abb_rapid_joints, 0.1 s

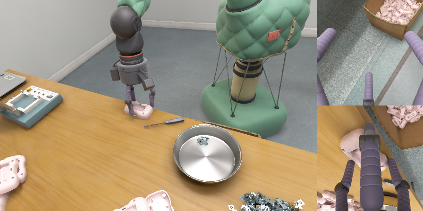R joints 56 36 10 64 -10 43 82, 411 -744 767, 16 -11 -98, -70 69 -19, 68. L joints 6 37 16 82 42 53 68, 600 49 855, 6 -79 -62, -98 -17 13, 102. Torso joints 109. Camera 868 -761 1171, -72 12 -68, 29 95 -14
T_ROB_R: MoveAbsJ [56.1,35.8,10.2,63.7,-9.6,43.5,82.2], vmax, fine, tool0;
T_ROB_R: g_MoveTo 68.3;
T_ROB_L: MoveAbsJ [6.3,37.4,15.9,82.3,42.0,52.5,67.7], vmax, fine, tool0;
T_ROB_L: g_MoveTo 102.0;
Set_torso [109.4];

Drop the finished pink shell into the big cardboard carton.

T_ROB_R: MoveAbsJ [55.8,34.8,9.8,64.0,-9.6,44.6,82.3], vmax, fine, tool0;
T_ROB_R: g_MoveTo 64.9;
